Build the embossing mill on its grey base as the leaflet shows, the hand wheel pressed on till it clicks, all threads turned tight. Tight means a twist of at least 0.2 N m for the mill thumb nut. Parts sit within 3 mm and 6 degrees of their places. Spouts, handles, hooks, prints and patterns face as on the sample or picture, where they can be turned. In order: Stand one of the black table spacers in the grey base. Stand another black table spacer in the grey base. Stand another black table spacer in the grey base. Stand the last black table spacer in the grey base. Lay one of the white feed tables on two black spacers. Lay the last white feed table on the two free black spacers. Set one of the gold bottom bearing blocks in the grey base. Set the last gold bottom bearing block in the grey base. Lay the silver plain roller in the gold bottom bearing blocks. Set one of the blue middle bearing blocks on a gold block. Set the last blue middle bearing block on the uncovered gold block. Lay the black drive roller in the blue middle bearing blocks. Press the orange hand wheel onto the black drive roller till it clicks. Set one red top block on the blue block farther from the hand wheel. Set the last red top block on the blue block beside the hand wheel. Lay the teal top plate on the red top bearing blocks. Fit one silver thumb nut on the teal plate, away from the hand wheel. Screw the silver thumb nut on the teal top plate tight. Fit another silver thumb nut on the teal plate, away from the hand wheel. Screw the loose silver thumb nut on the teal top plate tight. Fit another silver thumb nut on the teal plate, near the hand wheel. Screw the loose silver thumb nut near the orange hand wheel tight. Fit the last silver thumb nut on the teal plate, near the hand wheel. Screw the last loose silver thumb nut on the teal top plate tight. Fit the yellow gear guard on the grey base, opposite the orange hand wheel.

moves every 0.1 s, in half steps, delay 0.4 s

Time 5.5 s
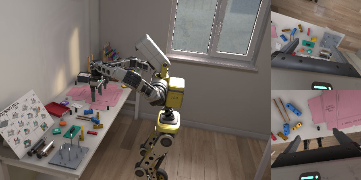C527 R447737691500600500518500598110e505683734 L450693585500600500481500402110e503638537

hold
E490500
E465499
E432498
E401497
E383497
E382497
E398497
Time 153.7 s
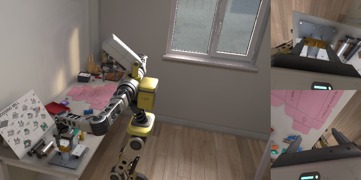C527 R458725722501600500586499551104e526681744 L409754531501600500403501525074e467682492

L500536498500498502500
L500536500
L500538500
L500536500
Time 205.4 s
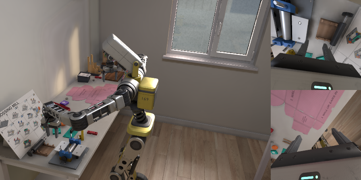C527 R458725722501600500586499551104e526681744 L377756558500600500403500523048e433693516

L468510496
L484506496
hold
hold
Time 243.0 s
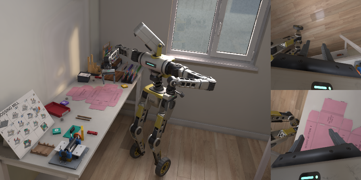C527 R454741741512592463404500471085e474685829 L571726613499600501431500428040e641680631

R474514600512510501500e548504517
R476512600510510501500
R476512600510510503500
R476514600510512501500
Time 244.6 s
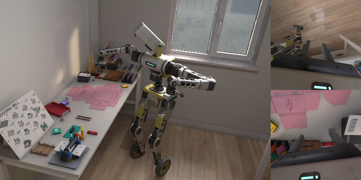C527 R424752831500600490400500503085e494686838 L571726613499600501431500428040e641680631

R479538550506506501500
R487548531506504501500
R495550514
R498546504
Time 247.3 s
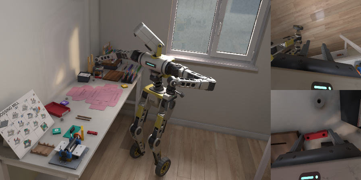C527 R414779856500600500401500512082e475698827 L572726613499600501431500428040e641681631

hold
hold
hold
R500490500
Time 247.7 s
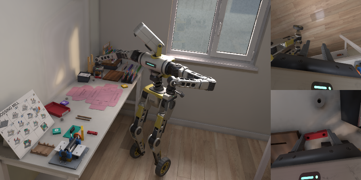C527 R414778856500600500401500512073e475698827 L571726613499600501431500428040e641681631

R500478500
R500460500
R500442498
R501430492498500500500
R504428484
R505438466
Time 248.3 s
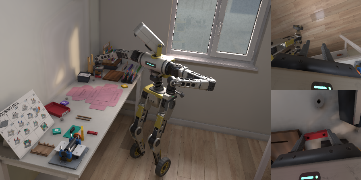C527 R414774856500600500401500512073e477695829 L571726613499600501431500428040e641681631

R510452445500502500500
R514468421
R516482405500502500500
R517488397
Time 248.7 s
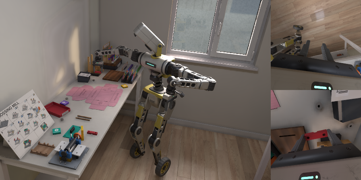C527 R415759852500600499401500512073e483689833 L572726613499600501431500428040e641681631

R519490395
R519490395498502498500e502502500
R517490395e494504497
R515490393498502500500e484500494
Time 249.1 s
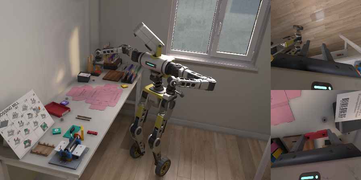C527 R417754836500600500401499514073e488687836 L572726613499600501431500428040e641681631

R517490393e483498494
R519488395e471496489
R517488395498502500500e465494486
R517488395e456498479
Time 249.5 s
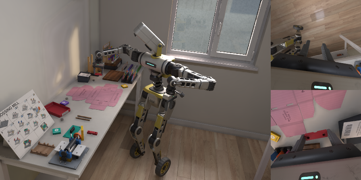C527 R421751812500600500401500515073e489686836 L571726613499600501431500428040e641680631

R517488397e450498475
R517488397500502500500
R519490395
R519488395
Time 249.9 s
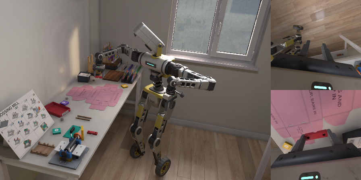C527 R426748786500600500401500516073e481685833 L571726613499600501431500428040e641680631

R517488397498502498500
R517488397
R517488395500502500500
R517488395
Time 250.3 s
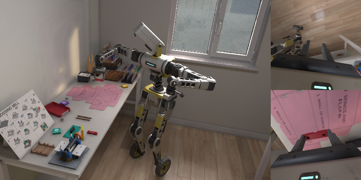C527 R430746763500600500401500517073e467683824 L571726613499600501431500428040e641680631

R517488397498502500500
R517488397498502500500e451482412
R516488399e457478411
R516490407500502500500
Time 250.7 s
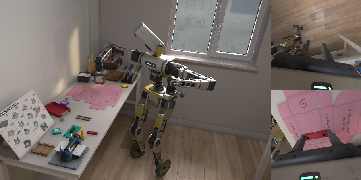C527 R433744742500600500402500518073e456681813 L571726613499600501431500428040e641680631

R514492423
R510494447
R505496468
R502498484
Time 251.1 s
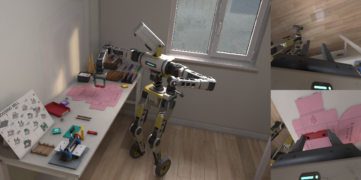C527 R437741718501600500402500520073e443676789 L572726613499600501431500428040e641680631

hold
hold
hold
B500500504
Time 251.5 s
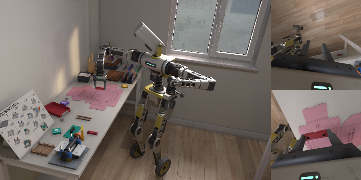C527 R439740709501600500402501520073e441675781 L571726613499600501431500428040e641680631

B500500515
B500500531
R502498498 L502500500 B500500546
B500500558
L502500500 B500500565
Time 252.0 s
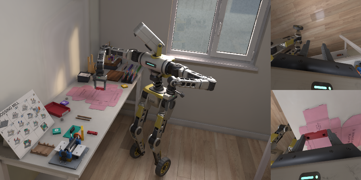C527 R439740707501600500402501518073e440675779 L574726613499600501432500427040e643680633

R500500498 B500500567
L502500501 B500500565
B500500559
L500500500 B500500549
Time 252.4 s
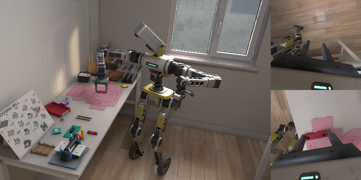C527 R446740686501600500400501502073e434675757 L595726617499600501445500416040e659680648

R499500502 B500500535
L498500499 B500500519
B502500506
R496500503 L498500499 B507500500
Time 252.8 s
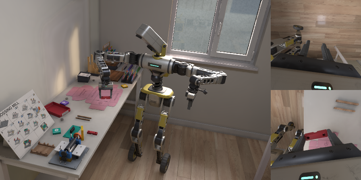C527 R456740668501600500401501485073e433675738 L614726624499600501460500408040e671680664

R497500501 B515500499
B524500499
R501500498500500500500 B533500500
B540500500
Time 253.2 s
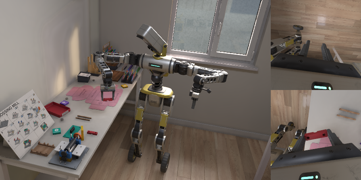C527 R459740662500600500402500480073e432675728 L619726626499600500465500407040e676680670

B546500500
L498500499 B552500500
B558500500
B562500500
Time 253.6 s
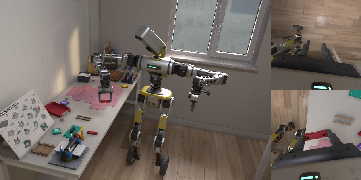C527 R455740652500600500402500480073e429675720 L615726615499600500464500407040e672680661

B565500500
B567500500
B568500499
B569500499
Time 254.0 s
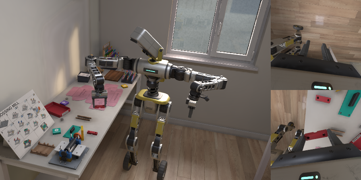C527 R447740629500600500402500480073e421675699 L606726592499600500464500407040e664680640

B568500500
B566500500
R500500500 B562500500
B558500500
